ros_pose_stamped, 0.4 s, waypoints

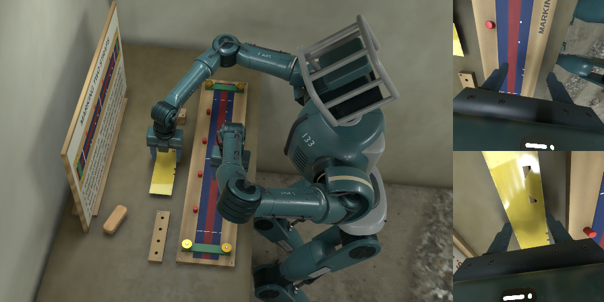R 526 -98 839, 0 0 -100, -100 8 0, 69. L 325 32 911, 0 0 -100, -99 16 0, 76. Base. Camera 398 1006 2262, -4 -62 -78, -100 0 5
right_pose: {position: {x: 0.5259, y: -0.0980, z: 0.8386}, orientation: {x: -0.677, y: 0.736, z: 0.001, w: 0.001}}
right_gripper: {position: 0.0687}
left_pose: {position: {x: 0.3250, y: 0.0323, z: 0.9108}, orientation: {x: 0.650, y: -0.760, z: 0.000, w: 0.000}}
left_gripper: {position: 0.0760}
base: {forward: 0.0000, left: 0.0000, turn_left: 0.000}

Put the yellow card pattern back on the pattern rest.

right_pose: {position: {x: 0.5259, y: -0.0980, z: 0.8320}, orientation: {x: -0.678, y: 0.735, z: 0.002, w: 0.000}}
right_gripper: {position: 0.0671}
base: {forward: -0.0001, left: 0.0000, turn_left: 0.000}
